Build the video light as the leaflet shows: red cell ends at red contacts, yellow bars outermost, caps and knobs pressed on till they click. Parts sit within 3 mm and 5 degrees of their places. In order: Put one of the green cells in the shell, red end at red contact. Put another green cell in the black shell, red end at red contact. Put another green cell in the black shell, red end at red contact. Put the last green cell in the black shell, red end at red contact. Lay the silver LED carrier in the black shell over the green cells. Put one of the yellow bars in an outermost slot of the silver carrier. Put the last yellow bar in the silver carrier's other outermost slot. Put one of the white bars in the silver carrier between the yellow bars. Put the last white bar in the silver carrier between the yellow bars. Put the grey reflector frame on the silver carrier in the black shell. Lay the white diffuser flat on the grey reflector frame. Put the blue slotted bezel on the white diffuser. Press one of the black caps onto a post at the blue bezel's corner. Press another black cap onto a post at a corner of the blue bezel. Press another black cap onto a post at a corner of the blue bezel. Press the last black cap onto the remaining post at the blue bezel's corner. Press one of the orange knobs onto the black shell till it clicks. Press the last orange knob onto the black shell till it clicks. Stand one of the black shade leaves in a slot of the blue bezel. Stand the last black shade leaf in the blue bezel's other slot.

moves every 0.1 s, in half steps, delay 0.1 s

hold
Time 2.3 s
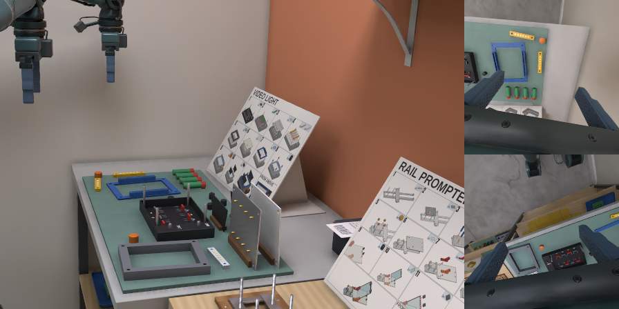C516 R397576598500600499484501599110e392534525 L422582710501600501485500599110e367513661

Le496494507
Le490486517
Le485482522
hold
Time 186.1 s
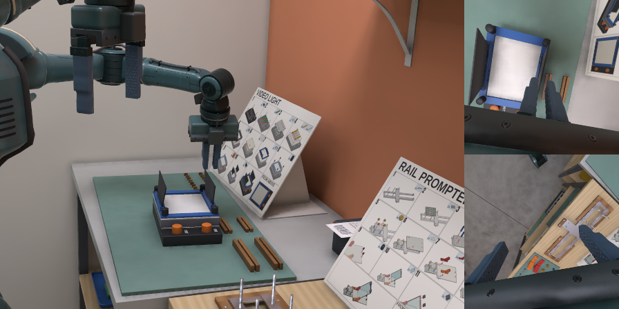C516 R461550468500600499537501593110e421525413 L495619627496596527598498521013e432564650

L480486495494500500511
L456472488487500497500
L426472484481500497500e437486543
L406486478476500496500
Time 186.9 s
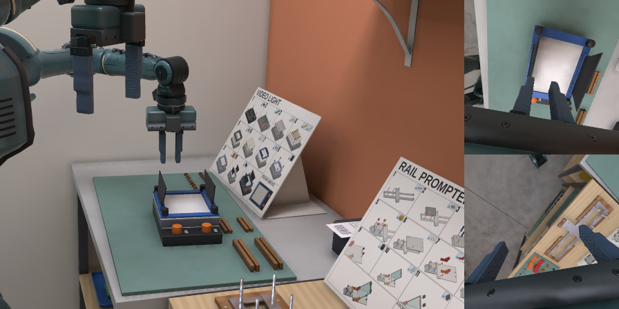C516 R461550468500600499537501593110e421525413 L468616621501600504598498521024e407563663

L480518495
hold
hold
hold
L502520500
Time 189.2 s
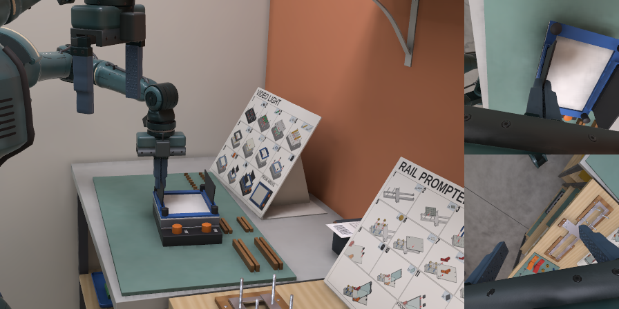C516 R461550468500600499537501593110e421525413 L466631620501600501598499522003e405566664

hold
hold
L500500500500500500508
hold
hold
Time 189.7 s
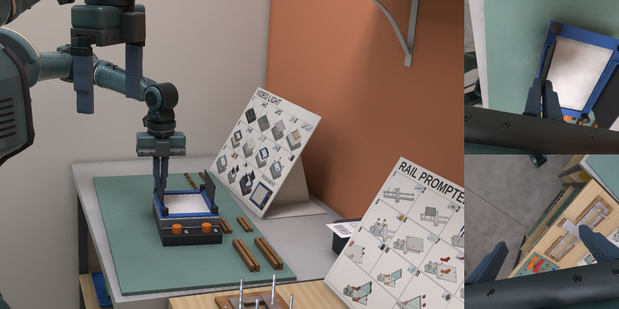C516 R461550468500600499537501593110e421525413 L466631620501600501598499522005e405566664

hold
L500490500
L500474500
L502462500
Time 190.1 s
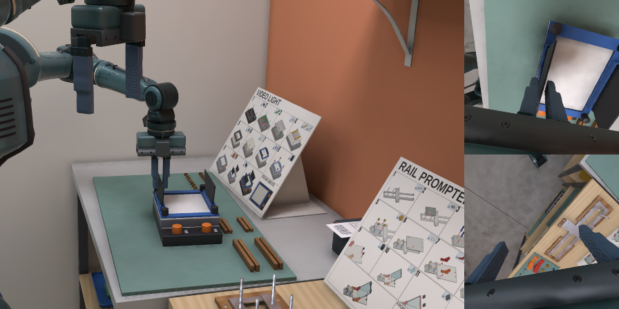C516 R461550468500600499537501593110e421525413 L466630620501600501598499522012e405566664

L500460500
L500464500
L500470500
L500480500
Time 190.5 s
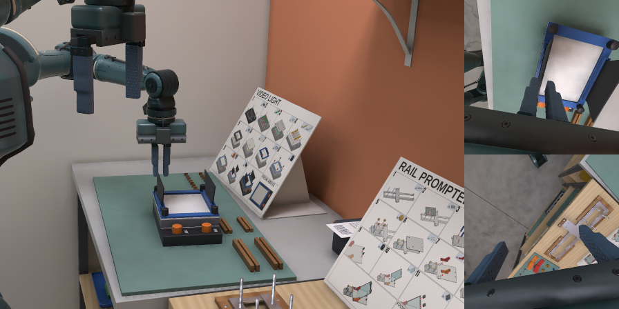C516 R461550468500600499537501593110e421525413 L466622620501600501598499522012e405564664

hold
hold
L500500500
hold
L497486497500500500540
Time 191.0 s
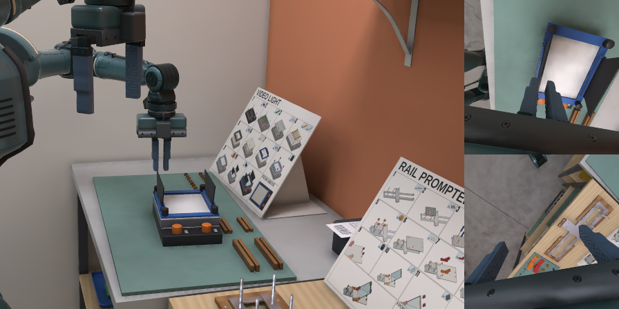C516 R461550468500600499537501593110e421525413 L466620620501600501598499522012e405564664

L492460492500500500540
L481432480500500500540
L465414468500500500540e499476502
Re498498499 L456412457500500500535e500474500
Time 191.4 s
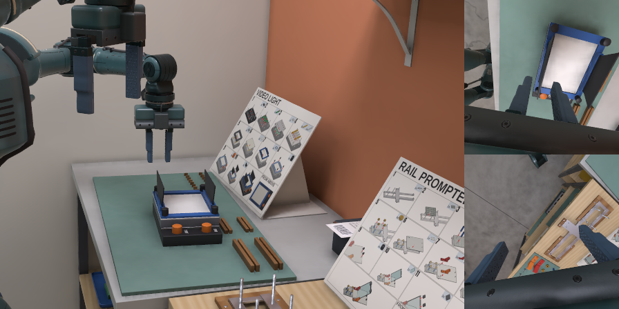C516 R461550468500600499537501593110e421525413 L464612618501600500598499522034e405562664

L451420453
L454442456
L464470466
L478492479
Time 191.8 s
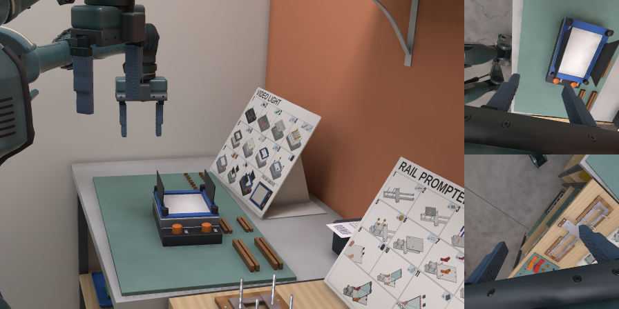C516 R461550468500600499537501593110e421525413 L455596609502600501598498522069e406558664

L491500490
hold
hold
hold
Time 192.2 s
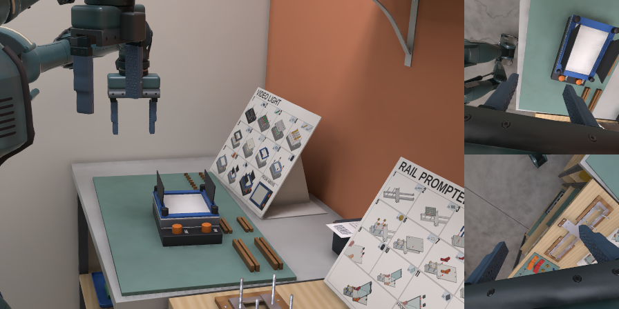C516 R461550468500600499537501593110e421525413 L452595606501600501598499522069e406557664

hold
hold
hold
hold
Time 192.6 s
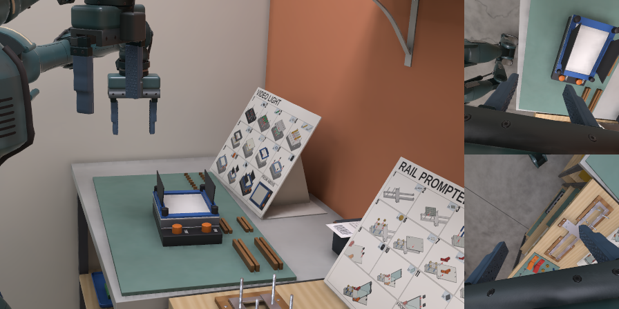C516 R461550468500600499537501593110e421525413 L452595606501600500598499522069e406557664

hold
hold
hold
hold
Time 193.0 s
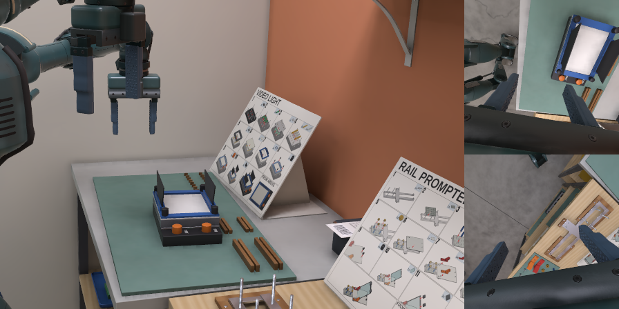C516 R461550468500600499537501593110e421525413 L452595606501600500598499522069e406557664

done
